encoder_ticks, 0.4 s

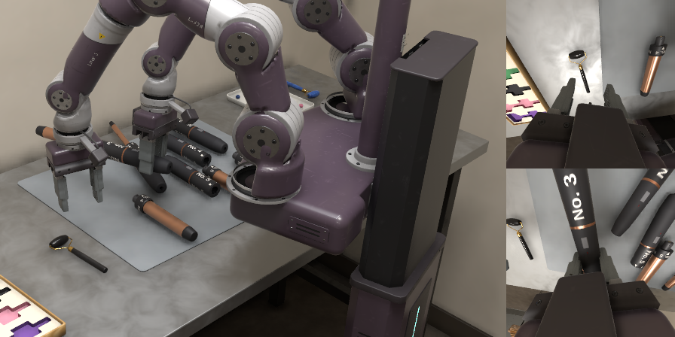R joints -36 41 1 109 15 26 19, 380 71 957, -2 12 -99, 6 -99 -13, 34. L joints 16 16 36 97 5 33 -52, 398 275 970, -3 -6 -100, -52 -85 7, 56. Torso joints 764. Base. Camera -497 1322 1814, 40 -78 -49, -87 -49 7
1643,2515,2065,3289,2216,2340,2263,34,2231,2231,2461,3155,2107,2425,1456,56,764,0,0,2048

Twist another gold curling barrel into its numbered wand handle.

1585,2589,2033,3180,2100,2380,2772,0,2291,2224,2490,3174,2043,2354,1162,56,765,0,0,2048
